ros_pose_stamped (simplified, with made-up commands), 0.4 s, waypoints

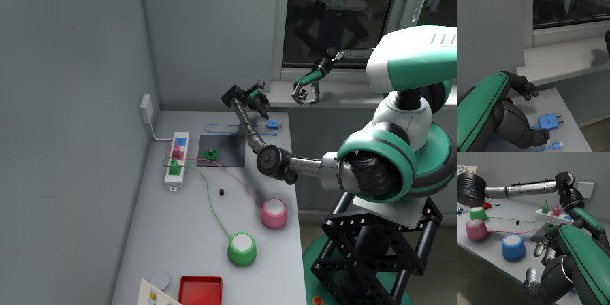R 366 -142 1017, -33 58 -75, 70 68 22, 10, tips 18 29 106, 18 65 108, 6 43 74, -10 40 66, -22 39 59. L 519 -128 942, -50 -30 -81, -50 86 -1, 57, tips 15 -12 124, 24 -83 126, 6 -84 125, -10 -40 66, -21 -39 60. Base. Camera -39 995 1962, 39 -59 -71, -84 -54 -1
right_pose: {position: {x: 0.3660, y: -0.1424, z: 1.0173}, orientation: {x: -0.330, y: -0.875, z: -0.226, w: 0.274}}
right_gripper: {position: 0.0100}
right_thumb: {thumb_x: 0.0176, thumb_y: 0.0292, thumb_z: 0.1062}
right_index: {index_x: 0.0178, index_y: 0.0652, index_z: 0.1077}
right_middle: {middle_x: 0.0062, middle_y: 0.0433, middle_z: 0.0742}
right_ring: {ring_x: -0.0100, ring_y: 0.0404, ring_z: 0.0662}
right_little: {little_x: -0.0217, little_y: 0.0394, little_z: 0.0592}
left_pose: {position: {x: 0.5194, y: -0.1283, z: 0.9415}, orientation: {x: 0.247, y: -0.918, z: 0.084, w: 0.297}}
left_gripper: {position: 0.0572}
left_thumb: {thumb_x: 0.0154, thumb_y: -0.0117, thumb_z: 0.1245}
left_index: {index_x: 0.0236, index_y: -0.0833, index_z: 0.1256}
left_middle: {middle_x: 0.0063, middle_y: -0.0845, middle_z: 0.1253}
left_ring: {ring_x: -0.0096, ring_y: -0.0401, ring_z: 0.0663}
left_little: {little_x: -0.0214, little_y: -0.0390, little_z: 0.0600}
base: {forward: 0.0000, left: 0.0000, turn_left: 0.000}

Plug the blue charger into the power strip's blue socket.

right_pose: {position: {x: 0.3659, y: -0.1422, z: 1.0174}, orientation: {x: -0.330, y: -0.875, z: -0.227, w: 0.274}}
right_gripper: {position: 0.0097}
right_thumb: {thumb_x: 0.0177, thumb_y: 0.0290, thumb_z: 0.1062}
right_index: {index_x: 0.0178, index_y: 0.0647, index_z: 0.1077}
right_middle: {middle_x: 0.0061, middle_y: 0.0433, middle_z: 0.0743}
right_ring: {ring_x: -0.0100, ring_y: 0.0405, ring_z: 0.0658}
right_little: {little_x: -0.0215, little_y: 0.0394, little_z: 0.0585}
left_pose: {position: {x: 0.5164, y: -0.1386, z: 0.9273}, orientation: {x: 0.230, y: -0.925, z: 0.076, w: 0.292}}
left_gripper: {position: 0.0489}
left_thumb: {thumb_x: 0.0153, thumb_y: -0.0170, thumb_z: 0.1244}
left_index: {index_x: 0.0236, index_y: -0.0784, index_z: 0.1256}
left_middle: {middle_x: 0.0064, middle_y: -0.0792, middle_z: 0.1249}
left_ring: {ring_x: -0.0096, ring_y: -0.0401, ring_z: 0.0648}
left_little: {little_x: -0.0205, little_y: -0.0390, little_z: 0.0594}
base: {forward: -0.0001, left: 0.0001, turn_left: 0.000}
